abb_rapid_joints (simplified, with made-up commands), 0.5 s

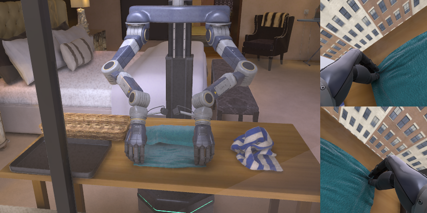R joints 10 62 -75 44 37 -47 39, 694 -76 18, 2 0 -100, 100 8 2, 1, tips 14 36 126, 21 52 126, 4 51 126, -13 48 122, -28 50 109. L joints 22 63 -85 55 36 -50 52, 676 142 18, 3 -1 -100, -100 -8 -3, 2, tips 15 -34 126, 22 -51 126, 3 -52 127, -13 -47 121, -27 -49 110. Torso joints 570. Base. Camera 1648 150 617, -92 -14 -36, -15 99 -1
T_ROB_R: MoveAbsJ [10.3,62.2,-75.2,44.3,36.6,-47.5,39.4], v10, fine, tool0;
T_ROB_R: g_MoveTo 0.6;
T_ROB_R: Set_thumb [14.4,36.3,125.6];
T_ROB_R: Set_index [21.0,52.3,126.0];
T_ROB_R: Set_middle [3.6,51.5,126.0];
T_ROB_R: Set_ring [-12.7,47.6,121.8];
T_ROB_R: Set_little [-27.8,49.6,109.2];
T_ROB_L: MoveAbsJ [22.4,63.3,-85.3,55.0,35.6,-50.4,52.0], v10, fine, tool0;
T_ROB_L: g_MoveTo 2.4;
T_ROB_L: Set_thumb [14.8,-34.0,126.0];
T_ROB_L: Set_index [21.6,-51.2,125.9];
T_ROB_L: Set_middle [3.4,-51.6,126.7];
T_ROB_L: Set_ring [-12.8,-46.9,121.2];
T_ROB_L: Set_little [-27.2,-49.2,109.6];
Set_torso [570.2];
Set_base [0.0,0.0,0.0];

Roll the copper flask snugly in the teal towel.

T_ROB_R: MoveAbsJ [10.2,62.1,-75.2,43.7,36.8,-47.3,39.2], v10, fine, tool0;
T_ROB_R: g_MoveTo 0.0;
T_ROB_R: Set_thumb [18.5,71.3,110.5];
T_ROB_R: Set_index [19.8,34.7,119.0];
T_ROB_R: Set_middle [4.6,41.5,121.0];
T_ROB_R: Set_ring [-12.6,46.4,121.7];
T_ROB_R: Set_little [-28.0,49.7,109.1];
T_ROB_L: MoveAbsJ [22.2,63.1,-85.4,54.5,35.7,-50.1,51.8], v10, fine, tool0;
T_ROB_L: g_MoveTo 0.0;
T_ROB_L: Set_thumb [18.9,-70.7,109.9];
T_ROB_L: Set_index [19.0,-32.8,118.1];
T_ROB_L: Set_middle [4.9,-42.9,121.0];
T_ROB_L: Set_ring [-12.7,-47.6,121.1];
T_ROB_L: Set_little [-27.0,-49.0,109.6];
